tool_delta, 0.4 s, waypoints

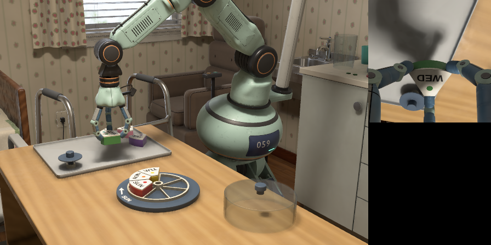R -228 459 1383, -1 100 0, 28 0 -96, 60, tips 0 -36 146, 31 18 147, -36 20 147. Base. Camera 556, 0 30 96, 100 0 0

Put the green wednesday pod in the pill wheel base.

R570625498499500483485t500504499i495500499m509494498 B500500500
